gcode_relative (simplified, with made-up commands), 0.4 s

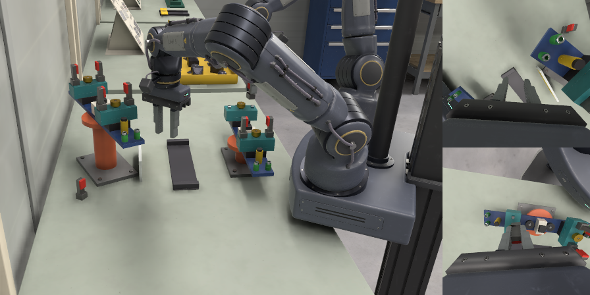R 359 -129 1053, 0 0 -100, -68 73 0, 17. L 473 208 1032, 0 0 -100, 99 -15 0, 33. Base. Camera -13 1175 1536, 30 -84 -45, -93 -35 4

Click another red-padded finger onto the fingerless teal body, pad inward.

T1 G91 G1 X-3.9 Y-10.8 Z-21.8 A0.3 B0.0 C-10.2 S0.0
T2 G91 G1 X0.0 Y-0.3 Z0.1
